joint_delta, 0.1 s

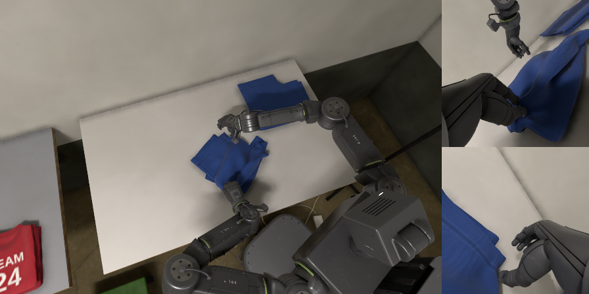R joints 90 26 -99 82 60 -59 59, 641 -69 58, 0 0 -100, 99 15 0, 44, tips 13 11 104, 18 68 105, 4 68 105, -11 68 102, -23 70 91. L joints 104 43 -129 142 10 -69 107, 436 85 52, 32 -11 -94, -89 30 -34, 0, tips 17 -35 104, 18 -49 107, 1 -42 105, -11 -38 102, -23 -40 92. Torso joints 620. Base. Camera 276 303 1080, 29 -27 -92, -67 -74 1

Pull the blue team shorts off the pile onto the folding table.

R498502499500497502501499t500500500i500501500m500500499r500500500l500499500 L500500500500501501500500t503461471i497534482m503511493r500499500l500500500
